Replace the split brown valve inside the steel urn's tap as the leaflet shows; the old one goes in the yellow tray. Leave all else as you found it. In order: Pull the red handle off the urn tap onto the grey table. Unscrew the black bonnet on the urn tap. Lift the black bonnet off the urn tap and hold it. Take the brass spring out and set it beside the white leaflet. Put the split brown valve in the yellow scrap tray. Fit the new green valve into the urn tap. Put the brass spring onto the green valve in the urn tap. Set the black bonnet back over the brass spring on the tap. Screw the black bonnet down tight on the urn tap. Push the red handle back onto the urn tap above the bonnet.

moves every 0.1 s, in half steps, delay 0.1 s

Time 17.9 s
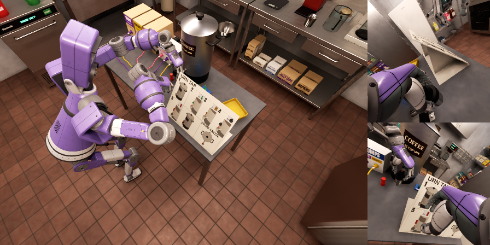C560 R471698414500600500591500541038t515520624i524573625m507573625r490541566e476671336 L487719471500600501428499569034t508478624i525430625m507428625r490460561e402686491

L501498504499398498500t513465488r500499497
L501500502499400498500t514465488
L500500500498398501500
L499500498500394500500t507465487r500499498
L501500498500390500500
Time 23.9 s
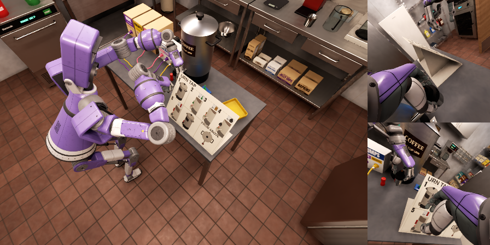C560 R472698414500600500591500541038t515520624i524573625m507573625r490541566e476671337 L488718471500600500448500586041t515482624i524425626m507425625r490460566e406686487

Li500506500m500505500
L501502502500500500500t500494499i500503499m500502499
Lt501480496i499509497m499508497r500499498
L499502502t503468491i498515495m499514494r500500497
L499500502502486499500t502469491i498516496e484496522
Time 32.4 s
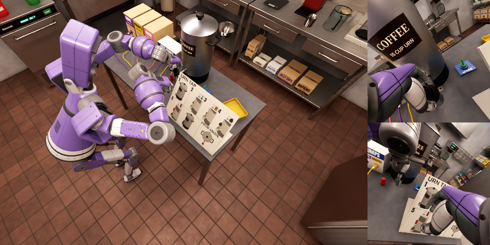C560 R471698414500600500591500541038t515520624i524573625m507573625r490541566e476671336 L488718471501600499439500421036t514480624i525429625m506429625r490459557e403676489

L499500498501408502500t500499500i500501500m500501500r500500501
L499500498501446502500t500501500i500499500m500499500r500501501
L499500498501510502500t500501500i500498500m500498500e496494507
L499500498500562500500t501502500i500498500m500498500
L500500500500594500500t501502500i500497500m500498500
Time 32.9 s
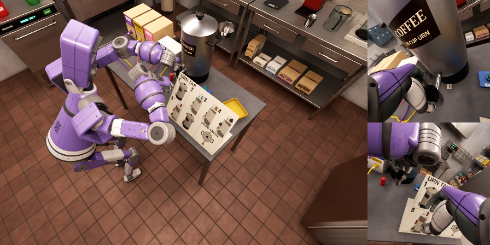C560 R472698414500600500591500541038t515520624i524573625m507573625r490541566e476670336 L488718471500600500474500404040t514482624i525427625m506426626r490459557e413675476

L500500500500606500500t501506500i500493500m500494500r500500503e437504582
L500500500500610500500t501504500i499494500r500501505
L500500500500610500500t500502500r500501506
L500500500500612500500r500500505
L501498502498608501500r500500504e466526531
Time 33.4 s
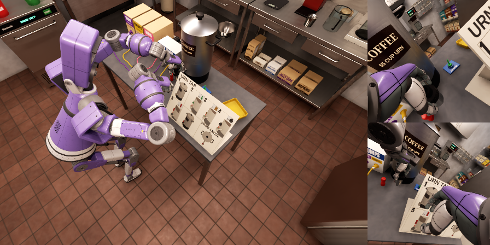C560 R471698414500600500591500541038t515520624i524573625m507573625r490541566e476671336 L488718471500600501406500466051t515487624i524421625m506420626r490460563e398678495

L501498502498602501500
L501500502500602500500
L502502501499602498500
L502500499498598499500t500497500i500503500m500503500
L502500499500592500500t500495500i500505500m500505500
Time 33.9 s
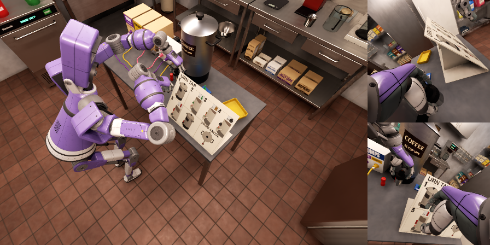C560 R471698414500600500591500541038t515520624i524573625m507573625r490541566e476671336 L488718471500600500416500555051t515486624i524420625m506420626r490460566e397685497

L500500500502580499500t500495500i500505500m500505500
L500500500500546500500t500496500i500505500m500506500
L500500500500518500500t500496500i500505500m500506500
Lt500501500i500505500m500506500
L500500500502494499500i500502500m500501500
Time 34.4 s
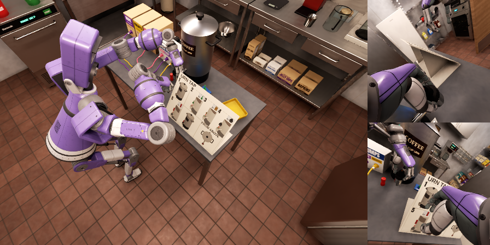C560 R471698414500600500591500541038t515520624i524573625m507573625r490541566e476671336 L488718471500600500450501587039t515482625i524427626m506428626r490460566e408685485

L501500502502468499500t500492499i499504499m500504498r500500499e467506537
L499500504500438500500t501482497i499506498m500507497r500500497
L499500502500416500500t502476495i499509498m500510497
L498500501500404500500i499510498m499510497r500500497e444488550
L499500498499402498500t503479495i499512497m499512496r500500497
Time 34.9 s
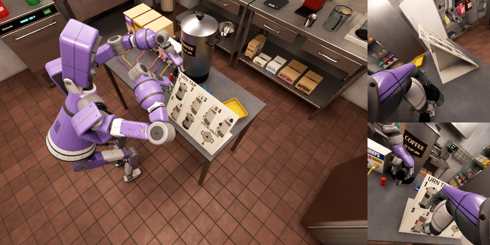C560 R471698414500600500591500541038t515520624i524573625m507573625r490541566e476670336 L488718471500600501416499555036t514480624i524428625m507429625r490460563e399686494

L499500498498400499500
L499500498498398499500r500500497e498460499
L499500498500392500500r500500497
L499498498502390499500
L501498498502390499500r500499498
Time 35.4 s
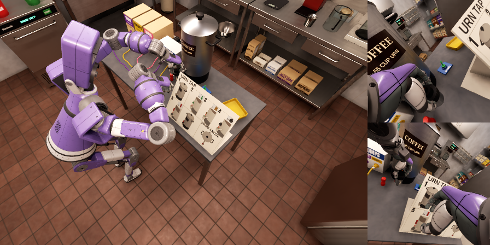C560 R471698414500600500591500541038t515520624i524573625m507573625r490541566e476671337 L487718471500600500406500465036t514480624i524428625m506429625r490460559e396677497

L501500498500390500500e561478431
L501500498500388500500i498511498m500510497r500499499
L501500498502396499500t502490498i499505499m500505498
L501500498502412501500t501500500i500499500m500499500r500501501
L501500498501458502500t501501500r500501501
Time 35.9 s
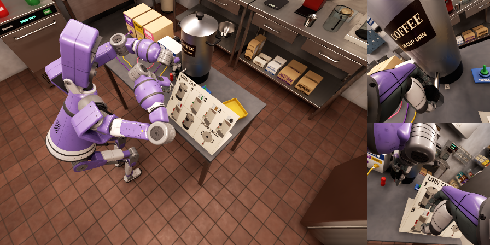C560 R471698414500600500591500541038t515520624i524573625m507573625r490541566e476670336 L487718471501600500474500403037t513481624i524429625m506429625r490459557e410673480

L501500498500520500500t501501500i500498500m500498500
L500500500500572500500t501502500i500498500m500499500e460492562
L500498500500598500500t500503500i500497500m500497500
L500498500500608500500t500505500i500494500m500493500r500500503
L500500500500610500500t501503500i500495500r500500505e437514574
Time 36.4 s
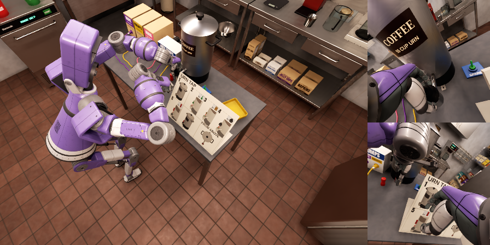C560 R471698414500600500591500541038t515520624i524573625m507573625r490541566e476671336 L488718471500600500438500422044t514484624i524425625m506425625r490460558e407673484

L498500501500610500500m501496500r500500505
L498500501500612500500r500500505
L501500502500606500500
L502500501498602501500
L502500501498602501500e510530493
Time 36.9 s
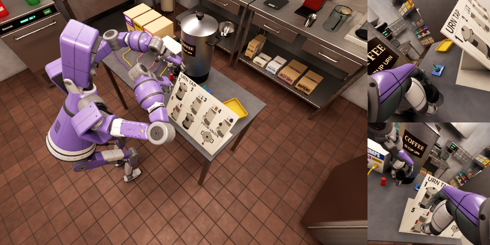C560 R471698414500600500591500541038t515520624i524573625m507573625r490541566e476671336 L487717471500600501400500508051t515486624i524420625m507420625r490460565e394680498

L501500502498600499500
L501500502499598498500t500496500i500504500m500504500
L500504500500590500500t500495500i500505500m500505500
L501500498502572499500t500495500m500505500
L499500498502542499500t500496500i500505500m500505500
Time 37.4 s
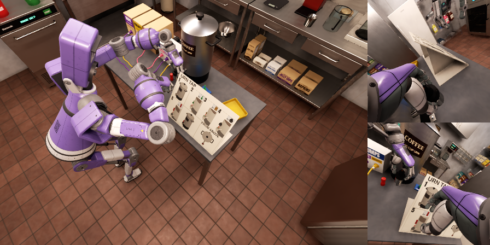C560 R472698414500600500591500541038t515520624i524573625m507573625r490541566e476670336 L488718471500600499440500580044t515483624i524424625m507424625r490460565e403685490

Lt500501500i500505500m500505500
L501500502m500505500
Li500501500m499500500
Lt500493500i499502500m500503499
L499500502500490500500t501484498i499506499m499507498r500499498
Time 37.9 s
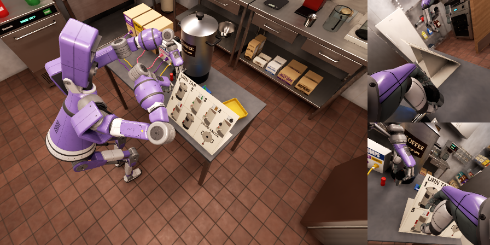C560 R472698414500600500591500541038t515520624i524573625m507573625r490541566e476670336 L488718470500600500450500587040t515483624i524428625m506427626r490460565e408684485

L501500502500462500500t501477495i498510497m500511496r500500497
L501500502500432500500e443506561
L501500502500412500500t501478494i499512497m500512496r500500497
L500500500499402498500t501479495r500500497
L500500500499398498500e459468531
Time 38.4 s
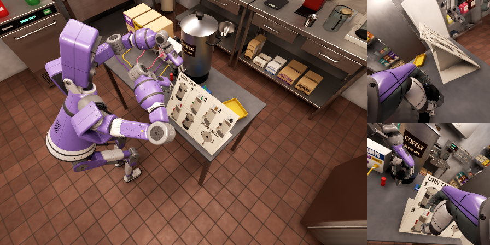C560 R471698414500600500591500541038t515520624i524573625m507573625r490541566e476670336 L488718471499600501414499551036t515479624i524429625m507428625r490460562e399684495

L500500500498402499500r500500497e483474512
L500500500498398501500
L500500500498392501500
L500500500500390500500t503479495r500499498
L500500500500386500500
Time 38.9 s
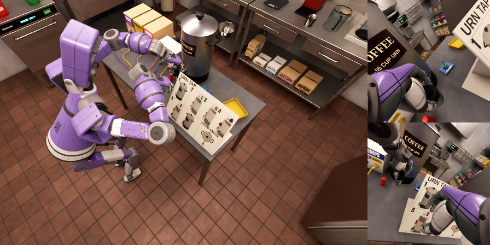C560 R472698414500600500591500541038t515520624i524573625m507573625r490541566e476671336 L488718471500600500408500461036t514480624i525429625m507428625r490460558e396677496

L500500500500386500500e561478427
L500500500500386500500t503481496i498510498m499511497r500499499
L499498498502394499500t501491499i499504500m500505499
L499500498500410500500t500499500i500499500m500499500r500500501
L499500498500462500500t500501500i500499500r500501501e523496460
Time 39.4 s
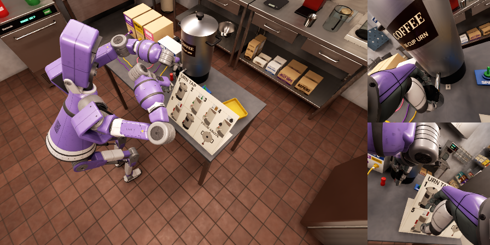C560 R472698414500600500591500541038t515520624i524573625m507573625r490541566e476670336 L488717471501600500480500402037t514480624i525429625m506428625r490458556e411674478

L499500498501526502500t501501500i500498500m500498500
L500500500500576500500t501502500i500498500m500498500
L500502500498600501500t500504500i500497500m500496500
L498500501498612501500t500506500i500494500m500495500r500501504e432504585
L500500500500614500500t500504500i499495500r500501506
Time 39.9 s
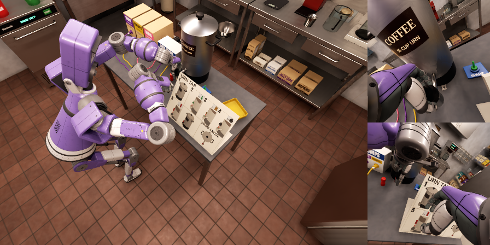C560 R471698414500600500591500541038t515520624i524573625m507573625r490541566e476670336 L488718471500600500441500419044t515484624i525425625m506423625r490459557e407674484

L500498500500614500500
L500500500498612501500t500499500m500499500r500500505
L500500500498610501500i500499500e466530531
L501500502498608499500
L501498502498602499500
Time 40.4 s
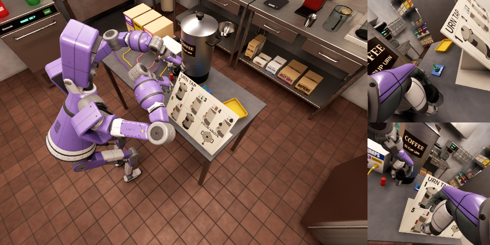C560 R471698414500600500591500541038t515520624i524573625m507573625r490541566e476671336 L487717471499600501400499508050t515486624i524421625m506420625r490460565e394679498

L501500502499602498500
L502500499499598498500t500495500i500505500m500505500
L502502499500590500500
L501502498500570500500t500495500i500505500m500505500
L499500498502538499500t500496500i500505500m500505500
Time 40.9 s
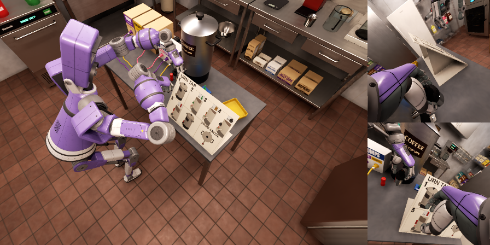C560 R472698414500600500591500541038t515520624i524573625m507573625r490541566e476670336 L488717471500600499441500581043t515482625i524425625m506425625r490460566e403685490

Lt500501500i500505500m500505500
Li500505500m500505500
Lt500497500i500501500m500502500
Lt501488498i499505499m500505498r500500499
L499500504500496500500t501480496i499508498m499508497r500500497
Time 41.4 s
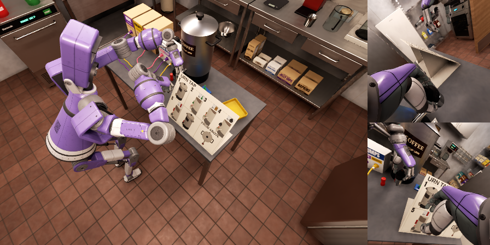C560 R472698414500600500591500541038t515520624i524573625m507573625r490541566e476670336 L488717470500600500450500587039t515483625i524428626m506428626r490460566e408684485

L501500504500472500500t502477494i498511497m499511496
L501498502500438500500t502479495r500500497e447506558
L501498502500412500500t501478495i498513497m500512496r500500497
L501498502499402498500
L500498500499398498500t500479495r500500497e460466533
